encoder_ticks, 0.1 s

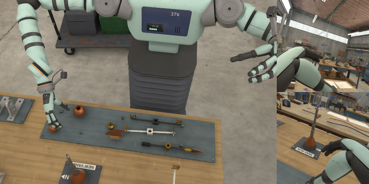R joints 34 96 -55 113 88 -16 47, 450 -350 136, 6 48 -87, 100 -6 4, 72, tips 13 -3 105, 20 81 105, 5 81 105. L joints 54 76 -10 115 87 -43 92, 505 195 565, 34 -89 -29, -88 -20 -42, 81, tips 13 10 103, 18 -89 104, 3 -89 105. Torso joints 283. Base. Camera 943 23 997, -61 -9 -79, -15 99 0
2430,3143,1418,3333,3049,1867,2586,72,13,-3,105,20,81,105,5,81,105,2667,2918,1939,3354,3042,1562,3100,81,13,10,103,18,-89,104,3,-89,105,283,0,0,2048

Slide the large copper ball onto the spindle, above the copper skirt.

2369,3205,1401,3376,3104,1951,2487,72,13,-3,104,20,82,105,5,81,105,2668,2917,1938,3353,3042,1561,3099,81,13,10,103,18,-89,104,3,-89,105,283,0,0,2048
